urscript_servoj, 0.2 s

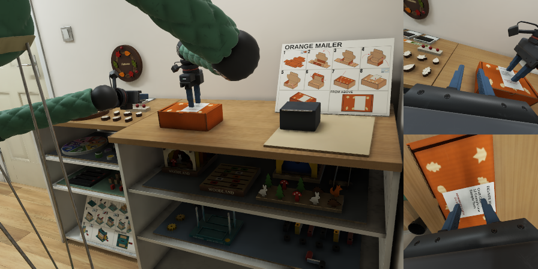R joints 44 25 -60 85 47 -90 -45, 798 -83 92, 3 0 -100, 100 6 3, 47. L joints 2 22 -42 111 -52 -55 73, 681 85 138, 97 9 -21, 10 -100 2, 31. Torso joints 916. Base. Camera -278 -783 400, 80 51 -33, 50 -86 -9
servoj([0.7654, 0.4326, -1.0495, 1.4911, 0.8224, -1.5738, -0.7833]) # right
rq_move(147) # right
servoj([0.0378, 0.3786, -0.7358, 1.9395, -0.9131, -0.9543, 1.2769]) # left
rq_move(183) # left
set_torso([0.916])
set_base([0.000, 0.000, 0.0000])

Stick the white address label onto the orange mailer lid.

servoj([0.7653, 0.4312, -1.0499, 1.4882, 0.8223, -1.5727, -0.7844]) # right
servoj([0.0383, 0.3784, -0.7358, 1.9383, -0.9129, -0.9540, 1.2771]) # left
set_base([0.000, 0.000, -0.0001])
